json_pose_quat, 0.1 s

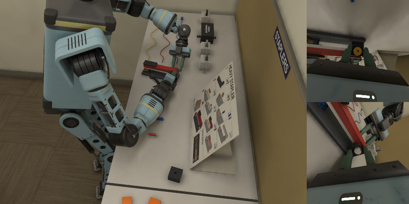R 439 31 48, 53 81 -26, 36 6 93, 34. L 477 91 46, -35 -66 -66, 84 -54 9, 34. Base. Camera 80 -1118 1087, 15 68 -72, 98 -22 0
{"right": {"position": [0.439, 0.031, 0.048], "rotation": [0.094, 0.329, 0.722, 0.601], "gripper": 0.034}, "left": {"position": [0.477, 0.091, 0.046], "rotation": [0.232, 0.809, 0.421, -0.339], "gripper": 0.034}, "base": [0.000, 0.000, 0.000]}

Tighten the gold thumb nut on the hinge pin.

{"right": {"rotation": [0.196, 0.202, 0.767, 0.577]}, "left": {"position": [0.477, 0.090, 0.046], "rotation": [0.143, 0.788, 0.458, -0.386]}}
